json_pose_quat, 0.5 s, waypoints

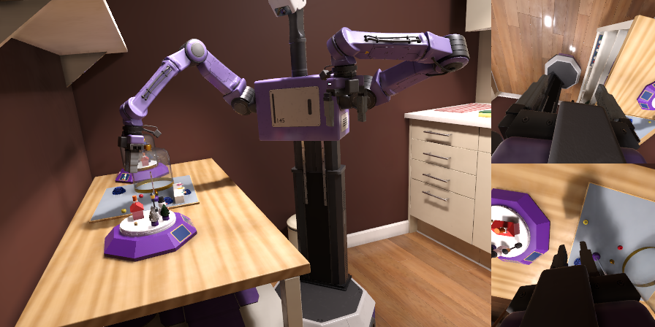R 548 -471 176, 21 -8 -97, -38 -92 0, 27. L 362 249 303, 0 0 -100, 71 -71 0, 94. Base. Camera 1391 497 459, -84 -49 -24, -48 87 -10
{"right": {"position": [0.548, -0.471, 0.176], "rotation": [0.021, 0.974, -0.193, 0.113], "gripper": 0.027}, "left": {"position": [0.362, 0.249, 0.303], "rotation": [0.000, 0.924, 0.383, -0.001], "gripper": 0.094}, "base": [0.000, 0.000, 0.000]}

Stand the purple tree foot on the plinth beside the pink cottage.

{"right": {"position": [0.441, -0.499, 0.162], "rotation": [0.003, 0.993, -0.003, 0.115]}, "left": {"position": [0.361, 0.249, 0.303], "rotation": [0.000, 0.924, 0.383, 0.000]}, "base": [0.000, 0.000, 0.001]}
